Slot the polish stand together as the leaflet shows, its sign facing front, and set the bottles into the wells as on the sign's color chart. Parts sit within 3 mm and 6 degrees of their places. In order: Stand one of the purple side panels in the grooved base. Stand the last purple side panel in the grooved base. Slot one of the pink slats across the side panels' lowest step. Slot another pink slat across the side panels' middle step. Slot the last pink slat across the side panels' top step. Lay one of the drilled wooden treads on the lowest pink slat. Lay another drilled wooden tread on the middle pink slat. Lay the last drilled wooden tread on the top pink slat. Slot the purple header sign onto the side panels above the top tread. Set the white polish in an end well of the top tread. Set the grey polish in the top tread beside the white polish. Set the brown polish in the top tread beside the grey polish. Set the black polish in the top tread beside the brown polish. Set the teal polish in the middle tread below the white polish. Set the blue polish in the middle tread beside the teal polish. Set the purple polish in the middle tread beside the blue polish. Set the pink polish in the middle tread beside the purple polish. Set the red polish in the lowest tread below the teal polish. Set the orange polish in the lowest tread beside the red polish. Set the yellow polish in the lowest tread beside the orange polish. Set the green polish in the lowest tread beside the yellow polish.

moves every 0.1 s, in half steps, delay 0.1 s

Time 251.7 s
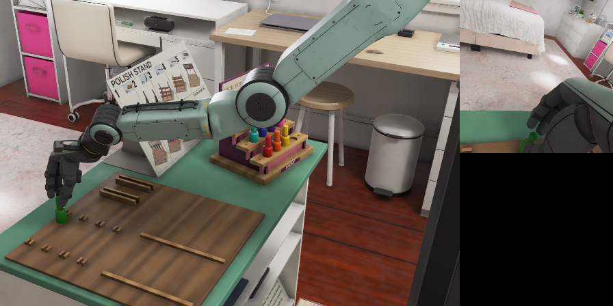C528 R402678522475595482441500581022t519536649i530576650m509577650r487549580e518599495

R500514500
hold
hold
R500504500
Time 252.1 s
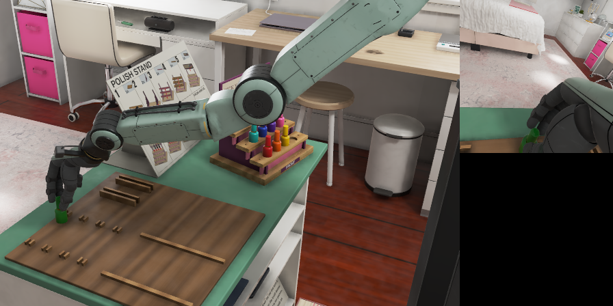C528 R402679522475595482441500581022t519536649i530576650m509577650r487549580e518598495

Rt500503500i500495500m500496500
R498502499t500505500i500494500m500495500
Ri500494500m500494500
Rt500504500i500494500m500494500
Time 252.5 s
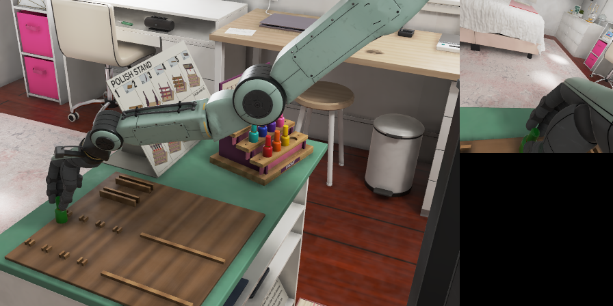C528 R402679522475595482441500581014t519539649i531572650m509573650r487549580e517598495

Rt500504500i500494500m500494500
Rt500504500i500493499m499494499
R500504500t501503499i500497499m499498499
Rt501508497i499497498m499498498r500500498
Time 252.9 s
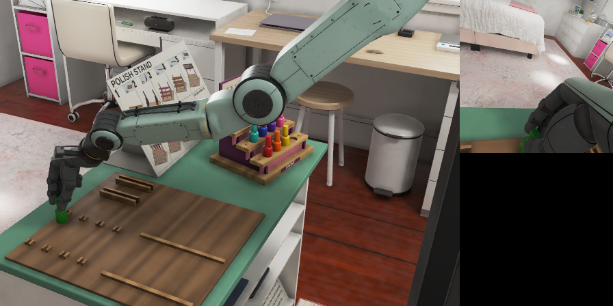C528 R402679522475595482441500581007t519540649i531566651m508568650r487549580e517598495

Rt501513496i498495498m500496498r500500496
Rt501513496i498494498m500495498
R500498500i499493498r500500496
R500488500i499492497m500494497r500500497
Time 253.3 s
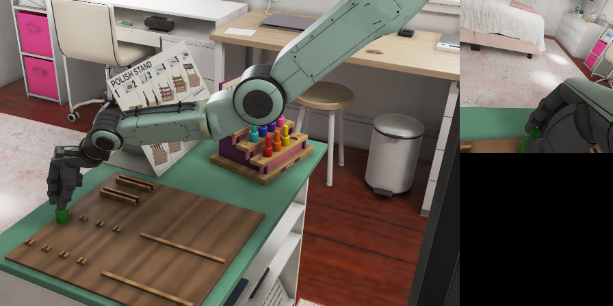C528 R402679522475595482441500581006t519543648i531567650m508568650r487549575e518599495

R501480503r500500497
R510478508r500501497
R523478514500504500500
R536480523500506500500r500501497
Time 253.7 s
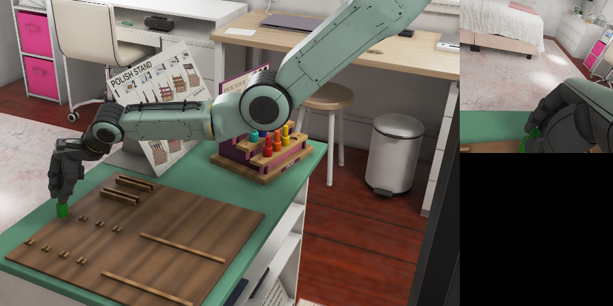C528 R404675523475595482441500581005t519543648i531566650m509568650r487549572e521601495

R550478532500506500500
R565476539501508498500r500501497
R574472543503510499500
R583472548503512499500
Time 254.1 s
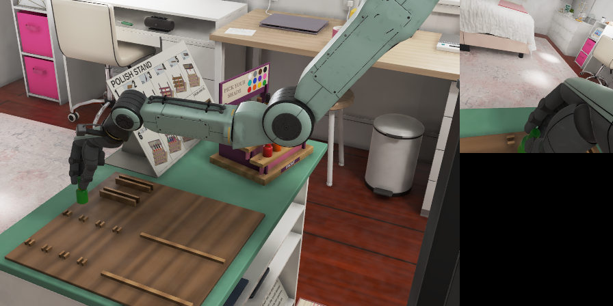C528 R417669531474595484446499584005t519543648i531566650m509568650r487550569e533610495

R586474551503512499500
R587474554503512499500
R587474554501512496500
R587474554501512496500
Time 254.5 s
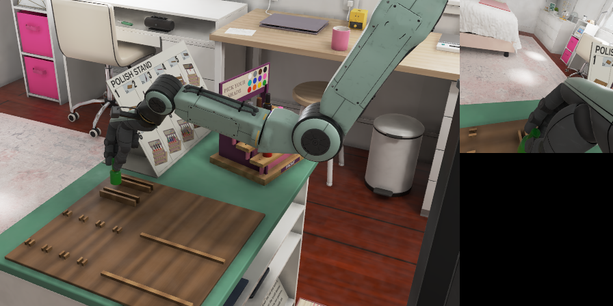C528 R436662542473596489455498589005t519543648i531566650m509568650r487551568e548618495

R587474554501512496500
R587474554501514496500
R589474554503514499500
R589474554503514499500
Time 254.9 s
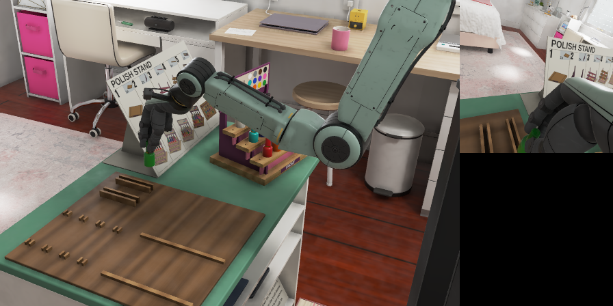C528 R456655554473596492464498593005t519543648i531566650m509568650r487551568e560622494

R589474554503512497500
R587474554501512496500
R587474556501514496500
R587476556503512497500
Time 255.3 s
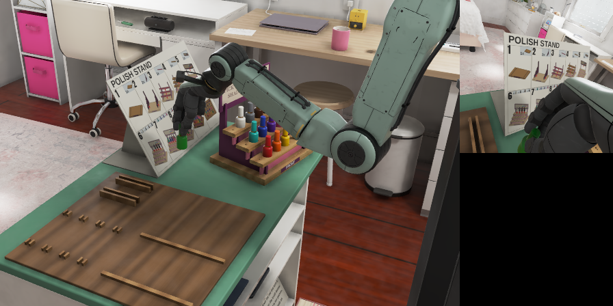C528 R478648567474596496474497596005t519543648i531566650m509568650r487551568e571624493

R588476558503512497500
R586478557503514497500
R586478557503514497500
R588480558501512496500
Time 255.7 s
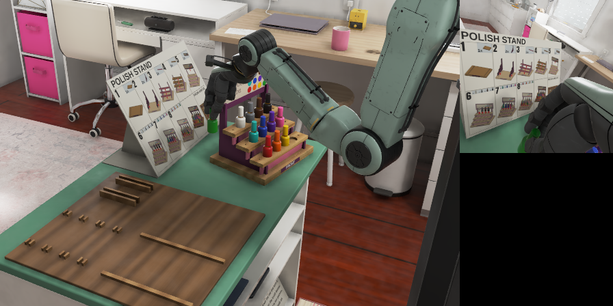C528 R497642580475597501483495598005t519543648i531566650m509568650r487551568e575625493

R588482558501512496500
R588484558503514497500
R588488558503514497500t503512496r500501499
R588492558503514497500
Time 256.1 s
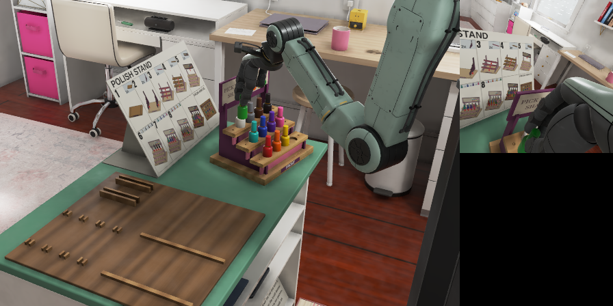C528 R517638593476597504492494600005t519543648i531566650m509568650r487551568e578625495

R588500558501514498500
R589508554501516498500
R588520552501518498500
R585536547501518498500
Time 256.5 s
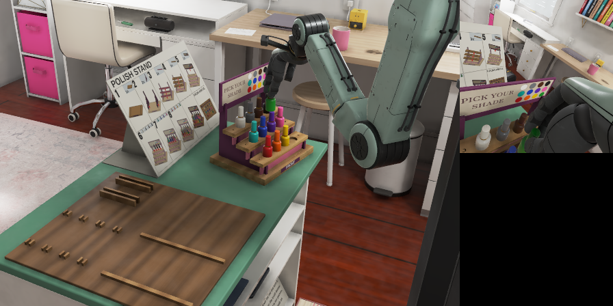C528 R535639604477597507503494600005t520543648i531566650m509568650r487552567e580625497

R574556538501516498500
R556572528500514500500
R536576519500510500500
R520572509501506498500
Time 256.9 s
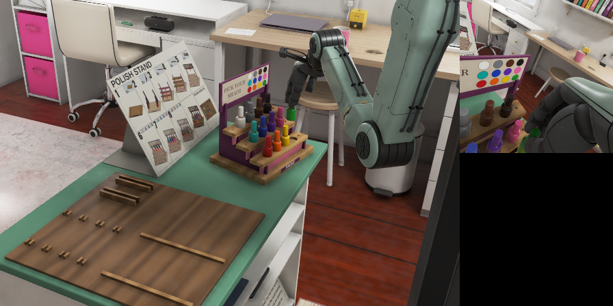C528 R550652612478597508514495599005t520543648i531566650m509568650r487552567e582625497

R509560503
R504546501
R500530500
Rt502509498i498494498m499495498
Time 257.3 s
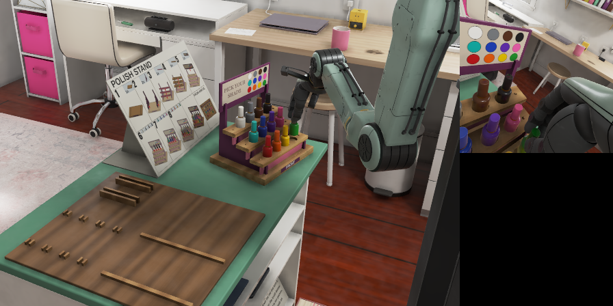C528 R552664613479597508515495599005t520543648i531566650m509568650r487552567e583625495

Rt502507498m499496498
hold
Rt502508498
R500504500499500502500
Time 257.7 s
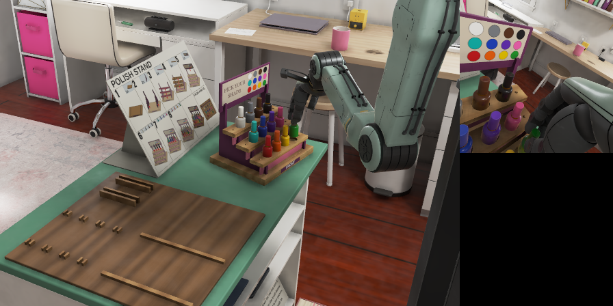C528 R552664613479597509515495599006t520542648i531567650m508568650r487552567e583625494

R500506500498500506500
R502508501499500508500
R502510501499500508500
R500512500
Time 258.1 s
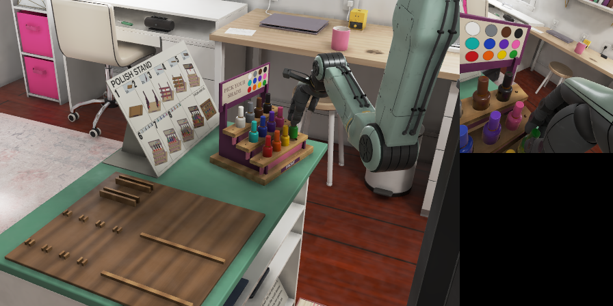C528 R552665613474596508515496599006t519542648i531567650m508568649r487552567e584625494

R500512500499500502500
R500512500
R500512500
R500512500
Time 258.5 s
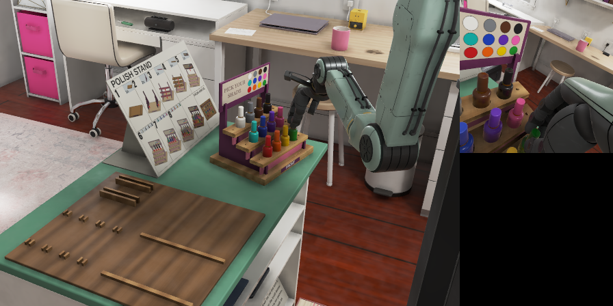C528 R552667613473596507515497599006t519542648i531567650m508568649r487552567e584625494

R502512501
R502510501
hold
Rt501509497
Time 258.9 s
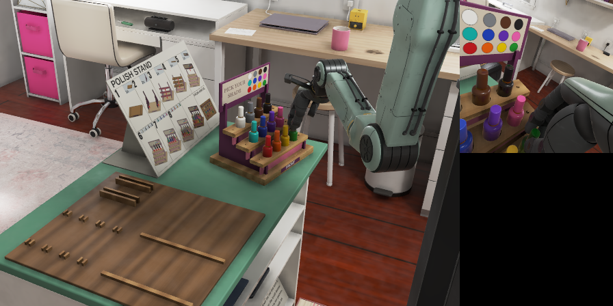C528 R552669613473596507515497599006t520542648i531567650m508568649r487552567e584625494

Rt501511497
Rt501512496i498493497m500496498
Rt500506498i499496498m500498499
Rt500499500i501500500m500499500
Ri500501500m500501500
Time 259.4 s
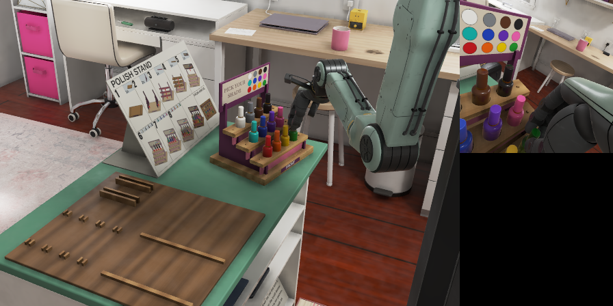C528 R552669613473596507515497599006t519542648i531567650m508568649r487552567e584625494

Rt500499500
Rt500499500i499501500m500502500
Rt500499500i500501500
Rt501497500i500503500m500503500
R498502499
Rt500499500
